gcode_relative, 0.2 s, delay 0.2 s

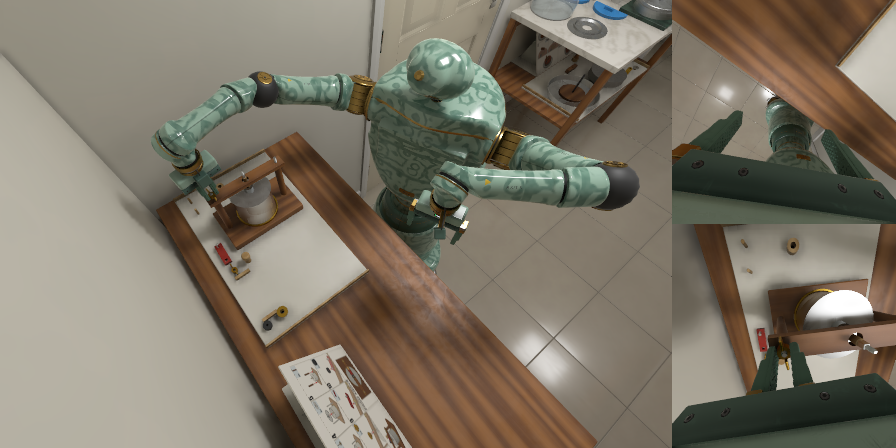R 597 -441 226, -4 3 -100, -96 27 5, 18. L 399 139 213, -1 0 -100, 1 -100 0, 110. Base. Camera 886 148 1004, -42 -26 -87, -50 87 -2

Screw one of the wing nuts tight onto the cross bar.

T1 G91 G1 X0.3 Y-0.3 Z0.0 A-0.1 B-0.2 C-0.2 S29.7
